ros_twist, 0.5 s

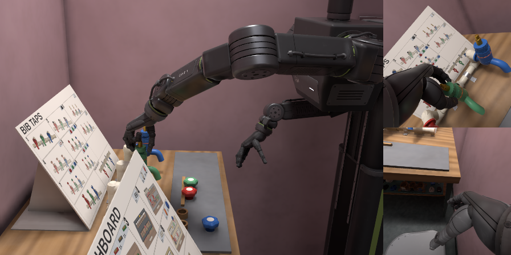R 207 -198 -25, -3 54 -84, 84 -44 -31, 81, tips 13 -10 103, 18 89 104, 3 90 105, -11 90 102, -24 88 86. L 596 41 139, -2 1 -100, -92 40 2, 35, tips 13 -15 105, 20 -63 105, 6 -62 105, -8 -34 52, -18 -33 47. Camera 573 1100 570, -11 -94 -33, -99 10 3

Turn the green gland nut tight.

right_twist: {linear: {x: 0.000, y: 0.000, z: 0.000}, angular: {x: 0.00, y: 0.00, z: 0.00}}
right_gripper: {position: 0.081}
right_thumb: {thumb_x: 0.000, thumb_y: 0.000, thumb_z: 0.000}
right_index: {index_x: 0.000, index_y: 0.000, index_z: 0.000}
right_middle: {middle_x: 0.000, middle_y: 0.000, middle_z: 0.000}
right_ring: {ring_x: 0.000, ring_y: 0.000, ring_z: 0.000}
right_little: {little_x: 0.000, little_y: 0.000, little_z: 0.000}
left_twist: {linear: {x: 0.000, y: 0.001, z: 0.002}, angular: {x: 0.00, y: 0.00, z: 1.55}}
left_gripper: {position: 0.024}
left_thumb: {thumb_x: 0.001, thumb_y: -0.005, thumb_z: 0.000}
left_index: {index_x: -0.001, index_y: 0.016, index_z: 0.000}
left_middle: {middle_x: 0.000, middle_y: 0.018, middle_z: 0.000}
left_ring: {ring_x: 0.000, ring_y: 0.001, ring_z: 0.003}
left_little: {little_x: -0.001, little_y: 0.000, little_z: 0.004}
